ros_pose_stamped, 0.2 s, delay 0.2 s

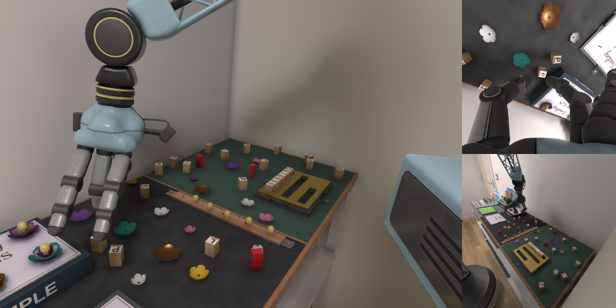R 356 619 98, -11 8 -99, -99 -11 10, 27, tips 0 -26 176, 30 125 157, 0 24 178, -30 125 157. Base. Camera -102 374 394, 93 6 -37, 9 -99 6
pose: {position: {x: 0.3560, y: 0.6186, z: 0.0976}, orientation: {x: 0.743, y: -0.666, z: -0.069, w: 0.006}}
gripper: {position: 0.0265}
thumb: {thumb_x: 0.0000, thumb_y: -0.0263, thumb_z: 0.1758}
index: {index_x: 0.0303, index_y: 0.1246, index_z: 0.1568}
middle: {middle_x: 0.0000, middle_y: 0.0235, middle_z: 0.1775}
ring: {ring_x: -0.0303, ring_y: 0.1248, ring_z: 0.1568}
base: {forward: 0.0000, left: 0.0000, turn_left: 0.000}

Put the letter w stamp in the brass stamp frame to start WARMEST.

pose: {position: {x: 0.3375, y: 0.6374, z: 0.0744}, orientation: {x: 0.823, y: -0.562, z: -0.081, w: 0.008}}
thumb: {thumb_x: 0.0000, thumb_y: -0.0256, thumb_z: 0.1751}
index: {index_x: 0.0303, index_y: 0.1242, index_z: 0.1572}
middle: {middle_x: 0.0000, middle_y: 0.0238, middle_z: 0.1776}
ring: {ring_x: -0.0303, ring_y: 0.1253, ring_z: 0.1561}
base: {forward: -0.0001, left: 0.0000, turn_left: 0.000}
